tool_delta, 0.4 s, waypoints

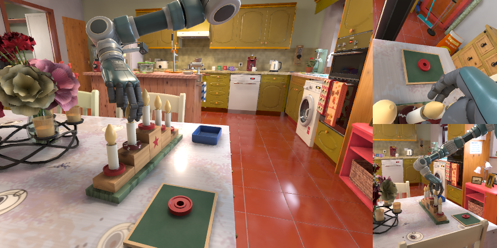R -144 129 490, 0 100 0, 60 0 -80, 33, tips 15 23 124, 24 71 126, 7 71 125, -10 42 59, -22 40 54. Base. Camera 297, 1 30 95, 100 -2 0

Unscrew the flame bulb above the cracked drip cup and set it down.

R500499499500500599499t500500500i500500500m500501500r500499505l501499505 B500500500
